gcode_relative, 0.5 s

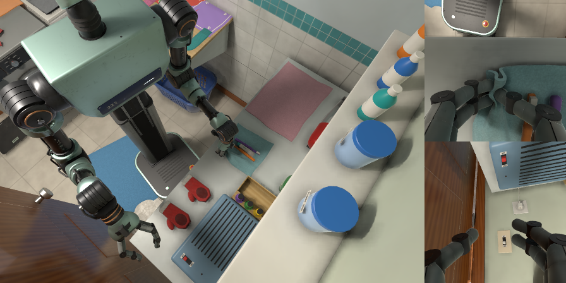R 511 -260 1211, 77 0 -64, 0 100 0, 45, tips 0 -32 145, 12 31 146, -12 30 146. L 343 230 875, 0 0 -100, -14 99 0, 0, tips 0 7 140, 12 -10 143, -12 -10 143. Base. Camera 617 -85 2033, -28 24 -93, 65 76 0

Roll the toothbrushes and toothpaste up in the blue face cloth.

T1 G91 G1 X-0.1 Y-0.3 Z0.0 A0.0 B0.0 C0.0 S45.4
T2 G91 G1 X-0.1 Y1.6 Z-1.8 A0.0 B0.0 C0.0 S9.6
T2 M100 (thumb) 0.0 12.2 6.6
T2 M100 (index) 0.0 -10.0 5.0
T2 M100 (middle) 0.0 -8.9 4.9
